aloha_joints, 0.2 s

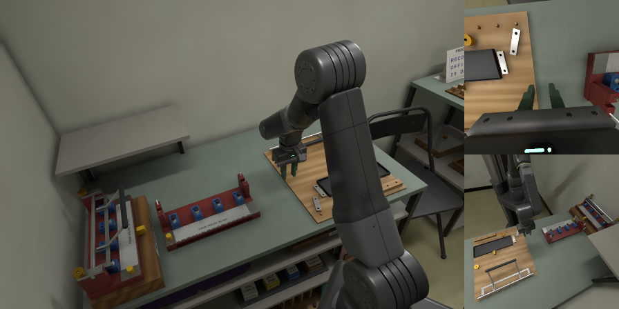R joints 36 41 90 0 49 0, 417 -337 106, 0 1 -100, 59 81 1, 29. Torso joints 485. Base. Camera 107 386 851, 47 -62 -63, -84 -54 -10
[0.626, 0.717, 1.562, 0.008, 0.863, 0.003, 0.26, 0.485, 0.000, 0.000, 0.000]

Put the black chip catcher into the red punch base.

[0.752, 0.745, 1.515, 0.000, 0.882, -0.117, 0.26, 0.485, 0.000, 0.000, 0.000]
